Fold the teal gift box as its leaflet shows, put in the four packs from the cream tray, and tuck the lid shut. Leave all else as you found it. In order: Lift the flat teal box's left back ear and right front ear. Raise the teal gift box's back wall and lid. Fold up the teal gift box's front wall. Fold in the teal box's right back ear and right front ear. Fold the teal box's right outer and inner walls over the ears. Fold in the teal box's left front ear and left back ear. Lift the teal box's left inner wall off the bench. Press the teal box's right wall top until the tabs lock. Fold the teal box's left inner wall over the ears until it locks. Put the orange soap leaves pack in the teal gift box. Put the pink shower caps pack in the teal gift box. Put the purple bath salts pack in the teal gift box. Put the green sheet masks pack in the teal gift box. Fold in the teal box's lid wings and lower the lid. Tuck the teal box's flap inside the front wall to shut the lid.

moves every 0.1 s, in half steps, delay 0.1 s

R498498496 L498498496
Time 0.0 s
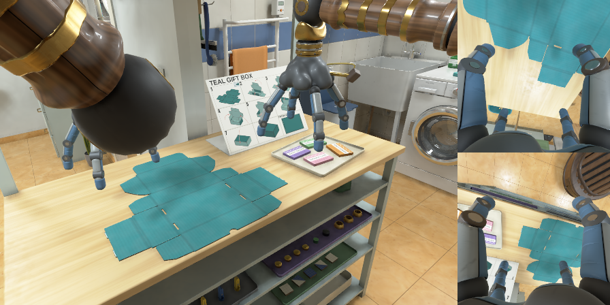C527 R545572431500600500401500489195t500390679i609500679m500609679r391500679e608508348 L420586420500600500599500511195t500610679i610500679m500390679r390500679e471523328

Ri503500499r497500499
Ri513500494r487500494
Ri523500489r477500489
Ri530500482r470500482 L500500498
Ri521500487r479500487
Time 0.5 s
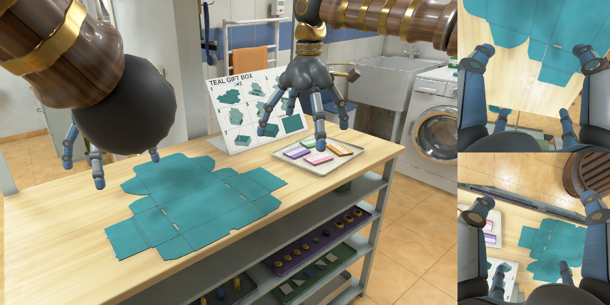C527 R545572431500600500401500489195t500390679i627500671m500609679r373500671e608508348 L420586420500600500599500511195t500610679i610500679m500390679r390500679e471523328

Ri513500489r487500489
Ri506500495r494500495
hold
hold
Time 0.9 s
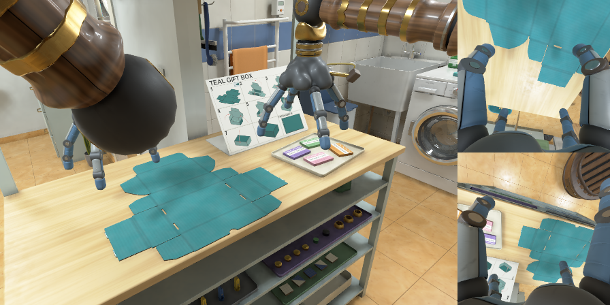C527 R545572431500600500401500489195t500390679i646500657m500609679r354500657e608508348 L420586420500600500599500511195t500610679i610500679m500390679r390500679e471523328

Li503500499r497500499
Li513500495r487500495
Li523500489r477500489
Li529500483r471500483
Li522500484r478500484
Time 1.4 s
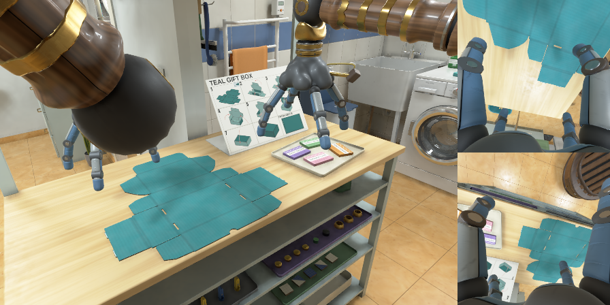C527 R545572431500600500401500489195t500390679i646500657m500609679r354500657e608508348 L420586420500600500599500511195t500610679i628500671m500390679r372500671e471523328

Li511500491r489500491
Li505500496r495500496
Li503500497r497500497
Rt500501500 Li505500495m500501500r495500495
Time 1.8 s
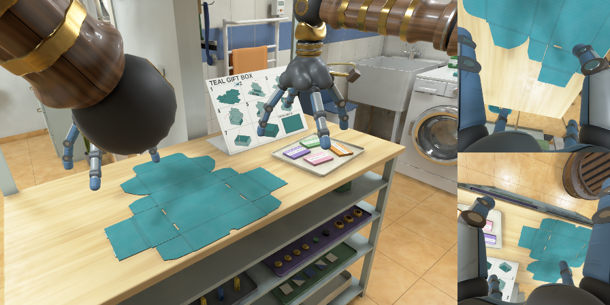C527 R545572431500600500401500489195t500390679i646500657m500609679r354500657e608508348 L420586420500600500599500511195t500610679i643500660m500390679r357500660e471523328

R487504477500518500500t500506500m500494500 L508498487t500494500i503500497m500506500r497500497
R469516447500546500500t500512500m500489500 L523498473t500488500m500512500
R457524425502562500500t500511500m500489500 L534498464t500489500m500511500
R454524419500566498500t500509500m500489500 L537498459t500491500m500511500
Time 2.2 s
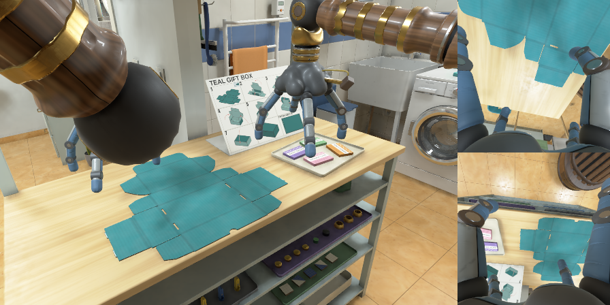C527 R540575424499600500401499512181t500400679i646500657m500600679r354500657e606513344 L424586417500600500599500511180t500600679i646500658m500400679r354500658e472525325

R456526421500568498500t500506500m500489500 L537500459t500494500m500511500
R454528423500568498500t500505500m500489500 L536500463t500495500m500511500
R454528423498566500500t500505500m500489500e450556438 L536500463t500495500m500511500
R455528425498566500500t500507500m500489500 L538500463t500493500m500511500
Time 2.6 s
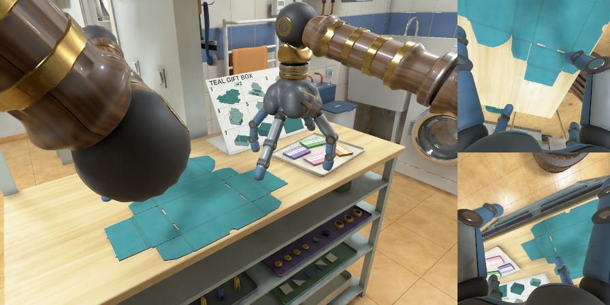C527 R531581407500600501420499561158t500409679i646500657m500587679r354500658e596528329 L433586408499600501599501511158t500592679i646500658m500413679r354500658e476529315

R456528423500566498500t500508500m500489500 L538500461t500492500m500511500
R456528421500566498500t500508500m500489500 L538500461t500492500m500511500
R458526420498564498500t500508500m500489500 L536498461t500492500m500512500
R456526423498564498500t500508500m500488500e443530430 L536498463t500492500m500512500
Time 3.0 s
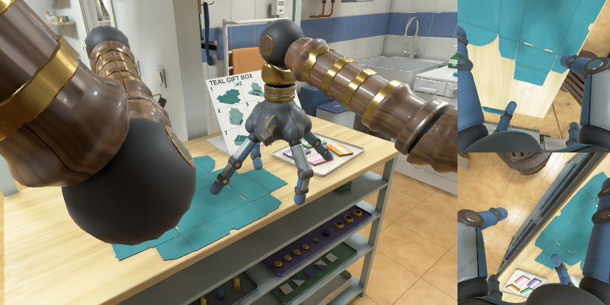C527 R521587391499600501461499592135t500419679i646500658m500573679r354500658e582541310 L441586400499600500599501511135t500582679i646500658m500427679r354500658e478533305

R467520444500548498500t500508500m500488500e481512462 L527500473t500492500m500512500
R487508473500522498500t500508500m500488500e499502492 L512500486t500492500m500512500
Rt500509500m500487500 Lt500491500m500512500
Rt500511500m500487500 Lt500489500m500513500
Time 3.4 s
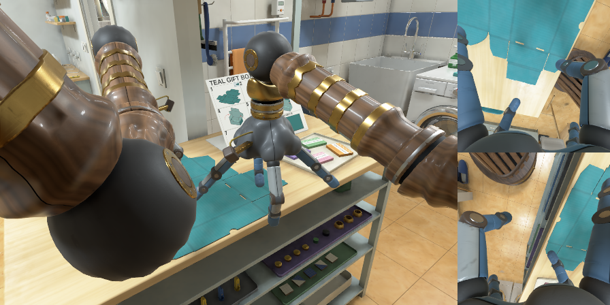C527 R516590381500600501489499599110t500429679i646500658m500559679r354500658e575545299 L446586395499600500599500511109t500571679i646500658m500442679r354500658e479534298

Rt500512500m500493500 Lt500488500m500506500
Rt500512500m500494500 Lt500488500m500506500
Rt500513500 Lt500487500m500504500
R499498492t500505499m500498499 L497498494t500495499m500502499
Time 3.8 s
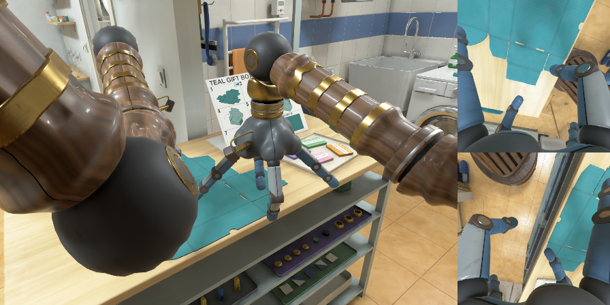C527 R516591381500600500489500599084t500444679i646500658m500548679r354500658e575545300 L446586396500600500599500511084t500556679i646500658m500452679r354500658e479534298

R499498492t500506498i498500501m500489497r502500501 L497498494t500493498i498500502m500512497r502500502
Rt500503500i499500500m500499500r500500499 Lt500496500i501500500m500501500r499500500
Rt500504501i501500499r499500499
Rt500500501m500503501 Lt500500501m500498500
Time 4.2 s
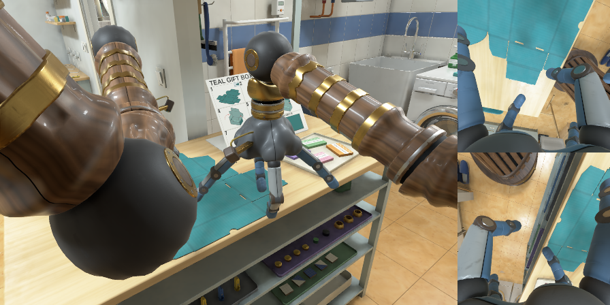C527 R516590381500600500489500599071t500452678i644500658m500543678r355500658e576545299 L446586395500600500599500511070t500548679i646500657m500458678r354500657e479535298

Rt500502500m500502500 Lt500498500m500498500
L500498496 B501497502
Lm500498501 B504491508
B508482517
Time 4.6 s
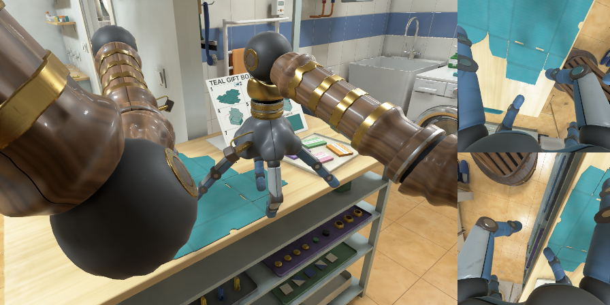C527 R516590381500600500488500599072t500454679i646500657m500546679r354500657e576545300 L446586395500600500599500512071t500546679i645500658m500455678r355500658e479535298

B512473525
B515465531
R506500501 B519458537
B522452543
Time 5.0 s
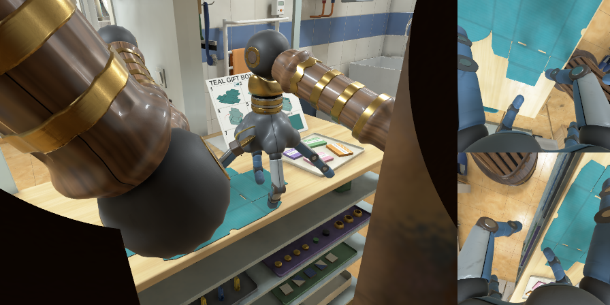C527 R517590391500600500478500598072t500454679i646500657m500546679r354500657e585545317 L446586399500600500598500521072t500546679i645500658m500454679r355500658e490534306

B524448547
B525446550
B526444552
B527444552
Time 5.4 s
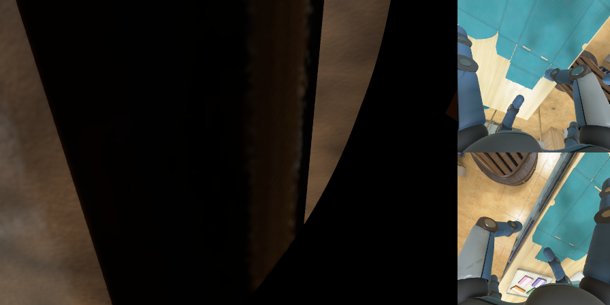C527 R519590405500600500466500594072t500454679i646500657m500546679r354500657e594545337 L447586403500600500594500534072t500546679i645500658m500454679r355500658e500534315

B526445551
B524447549
B522451545
B520456540
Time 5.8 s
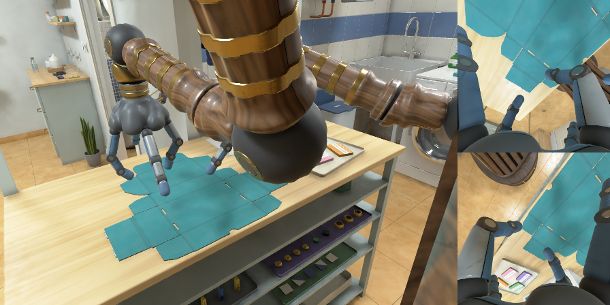C527 R517590422500600500452500588072t500454679i646500657m500546679r354500657e603545366 L447586409500600500588500548072t500546679i645500658m500454679r355500658e513535329

B517463534
B513470527
B509478520
B505487512
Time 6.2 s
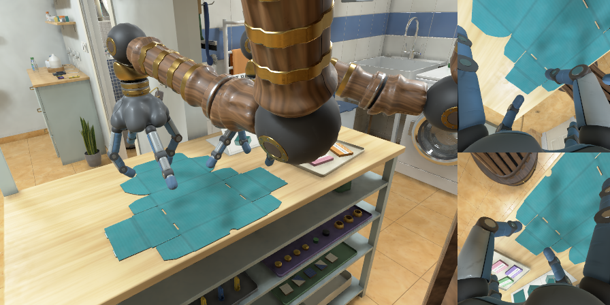C527 R515590432500600500443500582072t500454679i646500657m500546679r354500657e606545389 L447586412500600500582500557072t500546679i645500658m500454679r355500658e522535342

hold
hold
hold
hold
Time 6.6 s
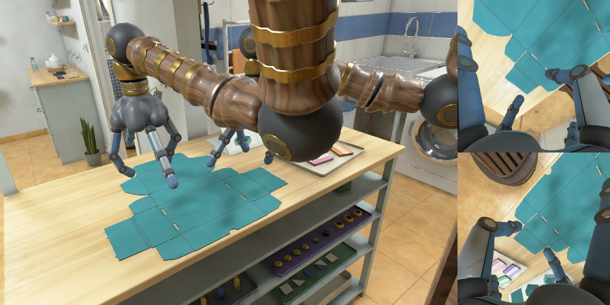C527 R514590432500600500442500582072t500454679i646500657m500546679r354500657e606545390 L446586411500600500582500558072t500546679i645500658m500454679r355500658e522535342

hold
R502500500
R502506498e496508500 L500506498e498506504
R500518496e496520500 L500518496e498520502
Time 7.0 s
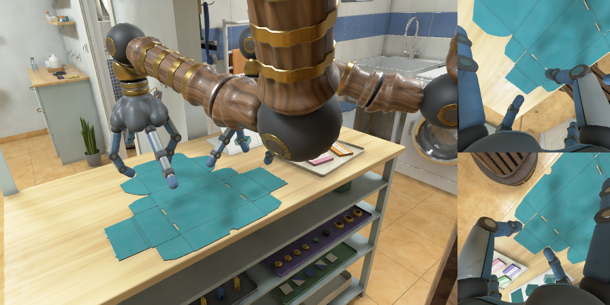C527 R515591433500600500442500582072t500454679i646500657m500546679r354500657e606545390 L446586412500600500582500558072t500546679i645500658m500454679r355500658e522535343

R499530494e496532500 L499530494e498530502
R499530494e496534500 L500530496e498532504
R500520498e496524500 L500520498e499522506
hold
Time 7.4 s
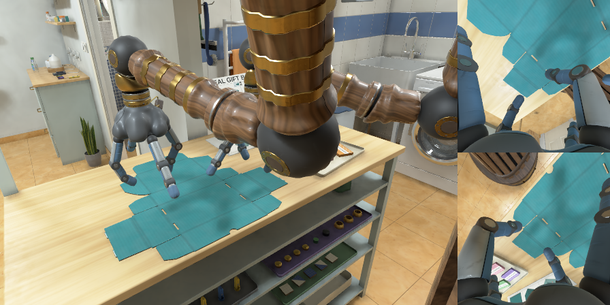C527 R514597433500600500442500582072t500454679i646500657m500546679r354500657e606551390 L446593412500600500582500558072t500546679i645500658m500454679r355500658e522541342

hold
R502498496
hold
L500500496
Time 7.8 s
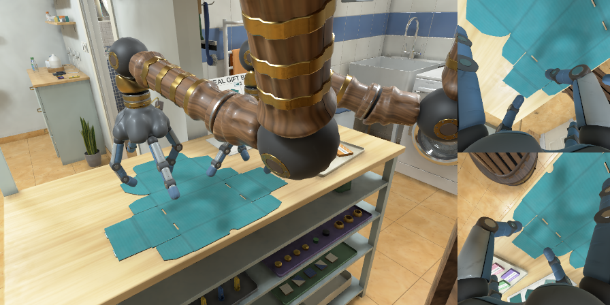C527 R515597433500600500442500582072t500454679i646500657m500546679r354500657e606552390 L446593412500600500582500558072t500546679i645500658m500454679r355500658e522541343

hold
L500498498
L498498500
L497496504502500502500
L495494507504502502500
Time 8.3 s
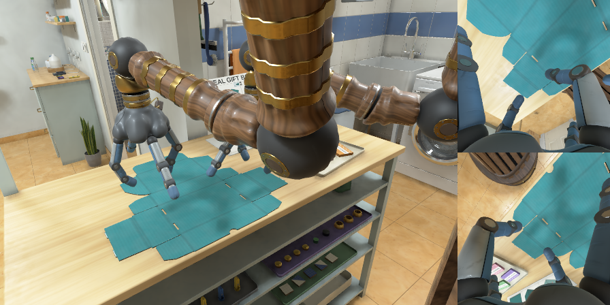C527 R514597433500600500442500582072t500454679i646500657m500546679r354500657e606552390 L446593412500600500582500558072t500546679i645500658m500454679r355500658e522541343

L495494511e488500503
L494492513504502502500e484502504
L492492515506502501500e487500506
L490490517506504501500e487500506
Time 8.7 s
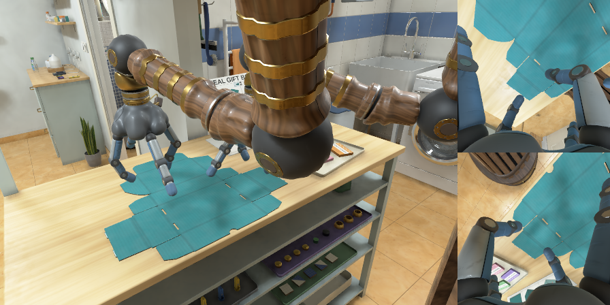C527 R514597433500600500442500582072t500454679i646500657m500546679r354500657e606552390 L445591416499600503583500556072t500546679i645500658m500454679r355500658e520542343

L488490520506504503500e485500506
L487488522506504503500e485500506
L487488524508504503500e483500506
L487486524508504503500e480502504
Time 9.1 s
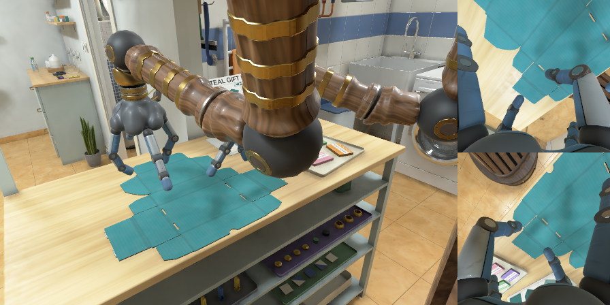C527 R514597433500600500442500582072t500454679i646500657m500546679r354500657e606552390 L442589422497600508585498553072t500546679i645500658m500454679r355500658e516542345

L487486526508504503500e478502505
L487486528510504503500e478500505
L488486530510506503500e476500503
L486484530511506505500e474502503
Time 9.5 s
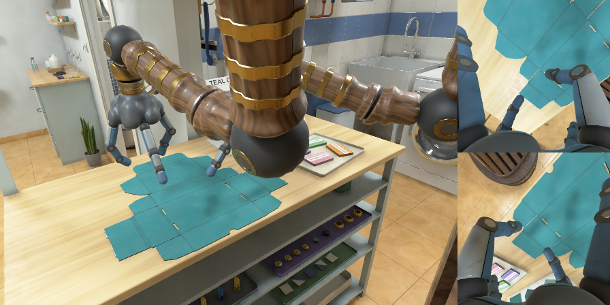C527 R514597433500600500442500582072t500454679i646500657m500546679r354500657e606552390 L439586428495599513586497551072t500546679i645500658m500454679r355500658e513542345

L488484530511506505500e474502503
L490486531510508503500e474502501
L490486531510508503500e472502501
L490486531510508503500e472502499
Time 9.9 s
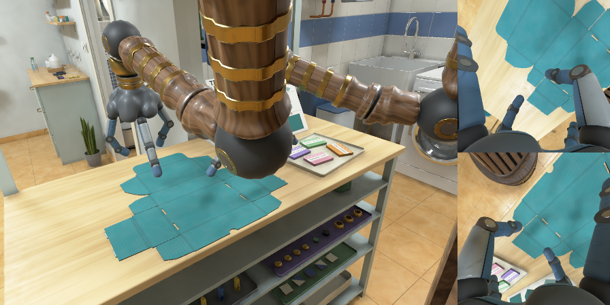C527 R514597433500600500442500582072t500454679i646500657m500546679r354500657e606552390 L436583437493598521589496545072t500546679i645500658m500454679r355500658e506543345

L494486531510508503500e472502499
L496486533510510503500e472502499
L500486534510512503500e472502499
L504486536510512501500e472500499
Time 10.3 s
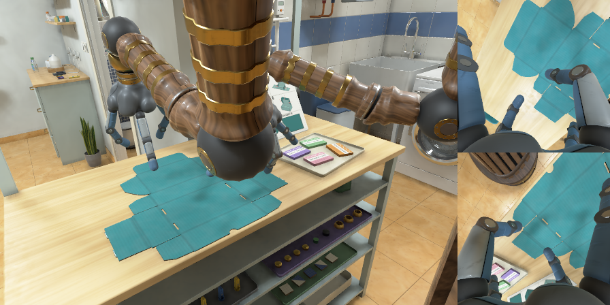C527 R514597433500600500442500582072t500454679i646500657m500546679r354500657e606552390 L435580444493596527592496539072t500546679i645500658m500454679r355500658e501543345

L509486537510512501500e472500501
L513486539510512503500e472498501
L517486538508514501500e472498503
L521486538508516501500e470496506
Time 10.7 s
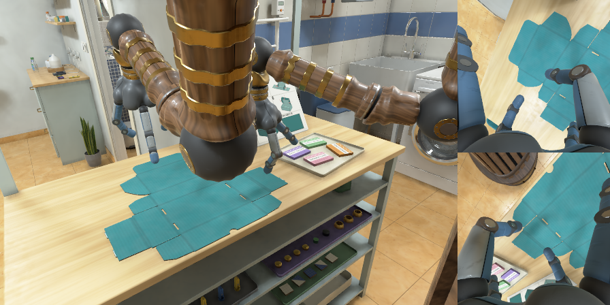C527 R514597433500600500442500582072t500454679i646500657m500546679r354500657e606552390 L438578453495594533595495530072t500546679i645500658m500454679r355500658e495543345

L523486538508516501500e472496505
L526488535506516501500e472494503
L528492531504516502500e470494504
L525494527504516502500e470496504
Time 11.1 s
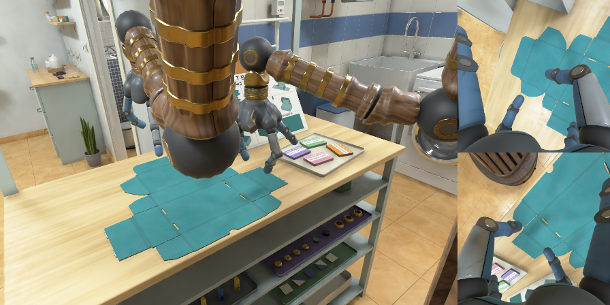C527 R514597433500600500442500582072t500454679i646500657m500546679r354500657e606552390 L444575463498593538599496516072t500546679i645500658m500454679r355500658e488542346

L527500523504518502500e470496502
L527504521504518502500e470496500
L526508517502516500500e468494500
L528512511500516500500e468494500
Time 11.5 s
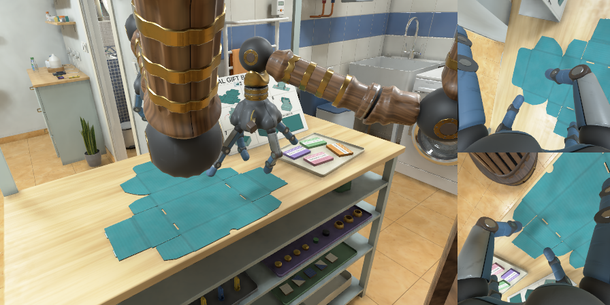C527 R514597433500600500442500582072t500454679i646500657m500546679r354500657e606552390 L449576468501592539600497505072t500546679i645500658m500454679r355500658e483541346

L527516505500516500500e469496498
L526520501498516500500e469496496
L524524499498514500500e467494496
L524524497496514500500e468494498
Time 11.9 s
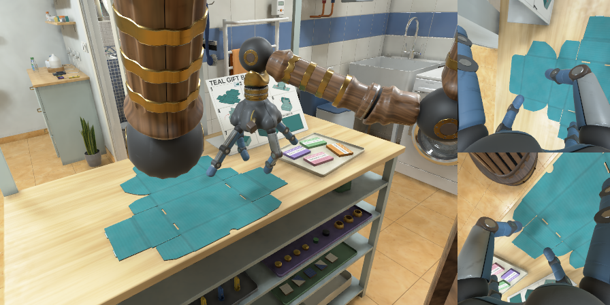C527 R514597433500600500442500582072t500454679i646500657m500546679r354500657e606552390 L455580470505593537600498493072t500546679i645500658m500454679r355500658e477541345

L523526493494516501500e468492500
L521524493494518503500e466488504
L517522494493518505500e465486506
L513518492491518507500e463482511
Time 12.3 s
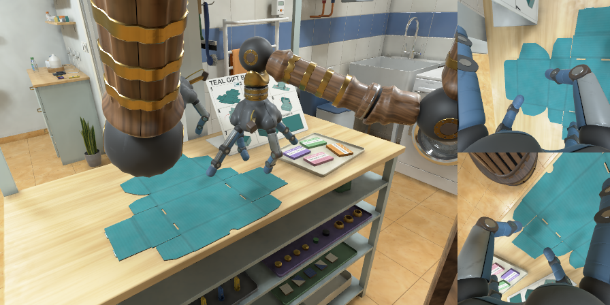C527 R514597433500600500442500582072t500454679i646500657m500546679r354500657e606552390 L460587469507595532598500481072t500546679i645500658m500454679r355500658e470540344

L507514491491518509500e462480515
L499510492491518511500e460476517
L495506493491520511500e458472517
L489502495491520511500e454470520
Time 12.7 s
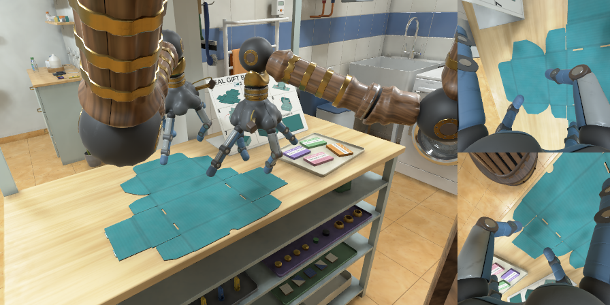C527 R514597433500600500442500582072t500454679i646500657m500546679r354500657e606552390 L461590467502597525594506467072t500546679i645500658m500454679r355500658e462536346

L487496495493520511500e452468518
L486490498495520509500e449466514
L484486500497520506500e449462512
L484486498499520506500e447462511
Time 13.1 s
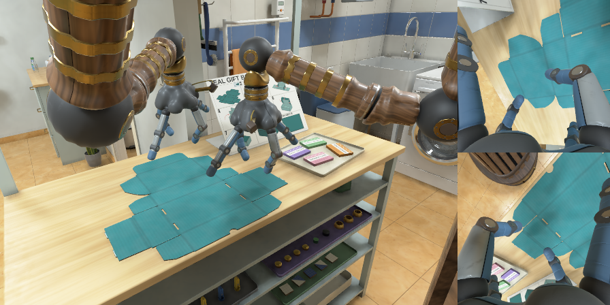C527 R514597433500600500442500582072t500454679i646500657m500546679r354500657e606552390 L458589467497598520586512450072t500546679i645500658m500454679r355500658e449528349

L481484496500520504500e446460507
L481484494500520502500e446460505
L481486490498520500500e446458503
L478492483496518500500e448458500
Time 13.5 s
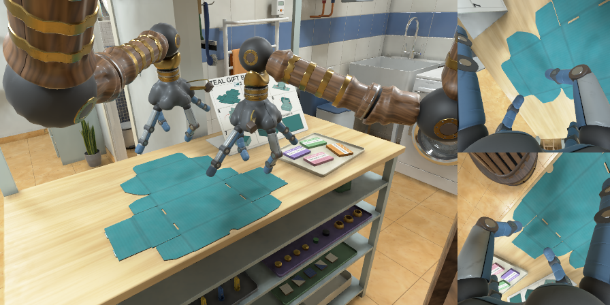C527 R514597433500600500442500582072t500454679i646500657m500546679r354500657e606552390 L454587466497598520577515438072t500546679i645500658m500454679r355500658e437520349

L475496479496516500500e451458496
L475498473496516500500e453460494
L474502469494514501500e457462491
L472506465494512499500e459464491
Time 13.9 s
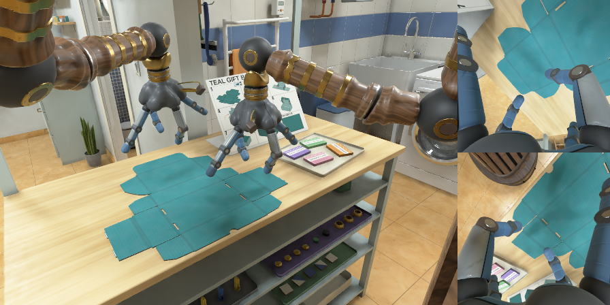C527 R514597433500600500442500582072t500454679i646500657m500546679r354500657e606552390 L448587461498598517569514429072t500546679i645500658m500454679r355500658e426512347

L469510461492512499500e463464490
L469510459492510499500e465466490
L471510459492508499500e469468490
L471510459492508499500e471470489
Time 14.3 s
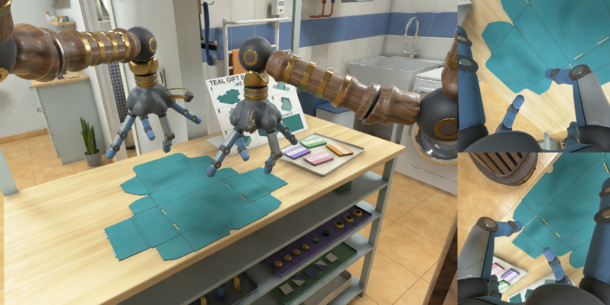C527 R514597433500600500442500582072t500454679i646500657m500546679r354500657e606552390 L442589453499599513563511423072t500546679i645500658m500454679r355500658e420506344

L471512459492506499500e473470491
L471512457492504501500e477474491
L473510461492504501500e481476490
L475510463492504499500e483478492
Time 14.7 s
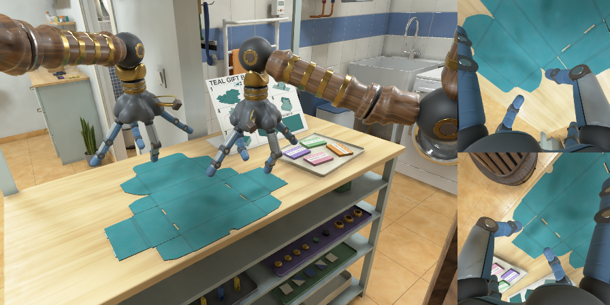C527 R514597433500600500442500582072t500454679i646500657m500546679r354500657e606552390 L435592444499600507560507420072t500546679i645500658m500454679r355500658e413500340

L478508464494502499500e483480494
L480508466494502499500e485482494
L482506470494502499500e490486497
L487506475e492488499
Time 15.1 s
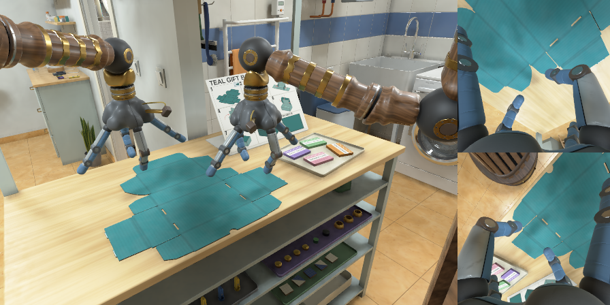C527 R514597433500600500442500582072t500454679i646500657m500546679r354500657e606552390 L430595437500600503558502419072t500546679i645500658m500454679r355500658e408496337

L489504479496500500500e494488499
L490502483
L495500489
L499500494498500500500
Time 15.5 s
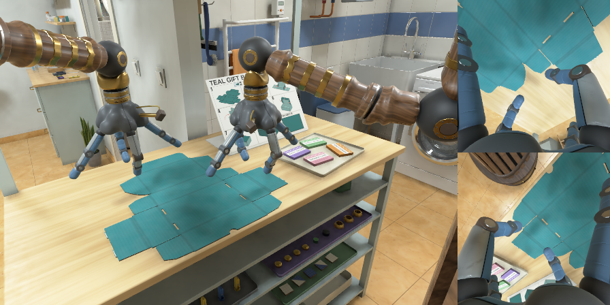C527 R514597432500600500442500582072t500454679i646500657m500546679r354500657e606552390 L427596433500600501558501418072t500546679i645500658m500454679r355500658e406493335

hold
hold
hold
hold
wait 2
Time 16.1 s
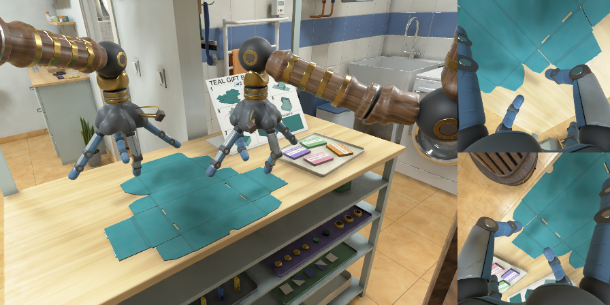C527 R514597432500600500442500582072t500454679i646500657m500546679r354500657e606552390 L427596433500600500558500418072t500546679i645500658m500454679r355500658e406493335

L502498500
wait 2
R503506496 L504504498
R510538483e531490524 L514538496
R518570468e552486528 L525574493500502500500
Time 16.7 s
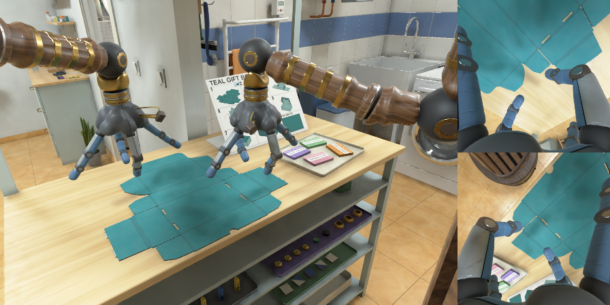C527 R515601431500600500442500582072t500454679i646500657m500546679r354500657e609551392 L428600432500600500558500418072t500546679i645500658m500454679r355500658e408495336

R524586463 L532590494
R522582463 L529586492e534542516
R517568472 L521570493e530532512
R510552481 L511552495e524524511
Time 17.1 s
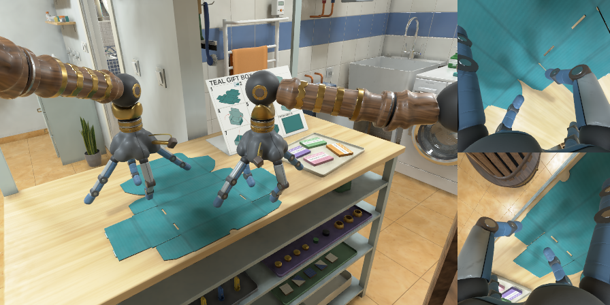C527 R518617424501600501442500582072t500454679i646500657m500546679r354500657e617549394 L433617431500600499557499418072t500546679i645500658m500454679r355500658e413503338

R505536489 L507538495502500500500
R503524496 L502524498
R502512498 L502512500
hold
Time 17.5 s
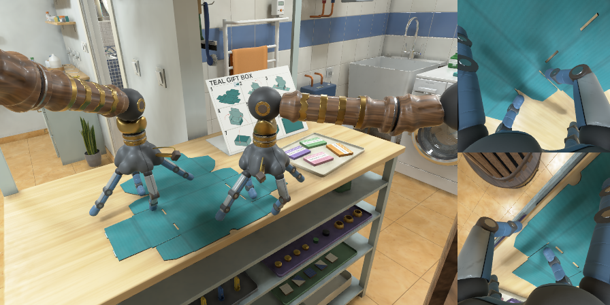C527 R519624423500600501442499582072t500454679i646500657m499545678r354500657e620549394 L434624431501600499557499418071t500546679i645500658m500454679r355500658e417507339

hold
Rm501500501 Lt500501501
Rt500503500m501499501 Lt500499501i501500499m500503500r499500499
R502506498t500508500m500494501 Lt500493501m500508500
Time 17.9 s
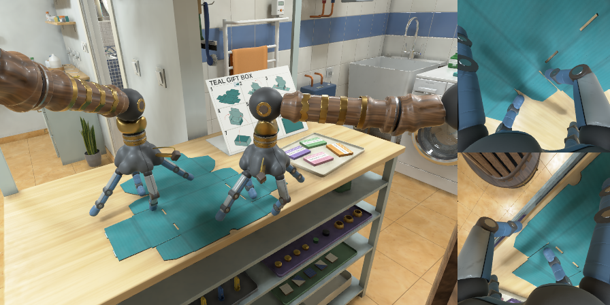C527 R519624423499600501442499582071t500454679i646500657m500545678r354500657e620549394 L434624431501600499557499418071t500545678i645500658m500455679r355500658e417507339

Rt500512500m500490501 L502508500t500489500m500512500
R502508498498500498500t500512500m500490501 Lt500487500m500512500
Rt500512500m500488500 Lt500486499m500509500
Rt500512500m500487500 Lt500486499m500500499
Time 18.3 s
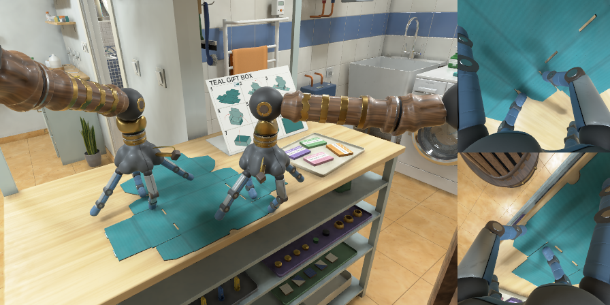C527 R519624423499600502443498582056t500467679i646500657m500542679r354500657e620549394 L434624431501600499557498418053t500536680i644500659m500463680r356500659e418507340

Rt500500499m500486499 Lt500487499
Rt500500499m500493499 Lt500496498i501500499m501509497r499500499
Rt500512494i497500503m500486493r503500503 Lt500490493i498500501m501524491r502500501
Rt500522490i493500506m500475487r507500506 Lt500482488i495500504m501536483r505500504
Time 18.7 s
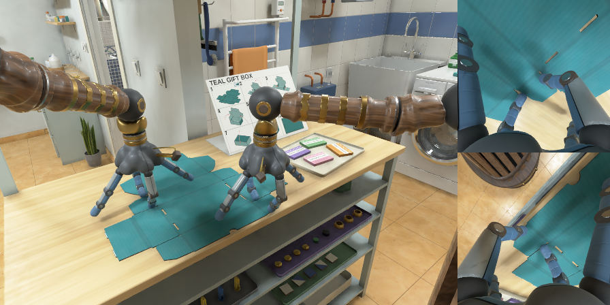C527 R519624423499600501442499582047t500468680i646500657m500535680r354500657e619549394 L434624431501600500557499418047t500530680i644500660m499463679r356500660e418507339

Rt500528486i493500506m501466481r507500506 L502506498t500477487i492500506m501537481r508500506
Ri492500506r508500506 Li494500505r506500505
Ri492500506r508500506 Li496500503r504500503
Ri492500506r508500506 Li498500501r502500501
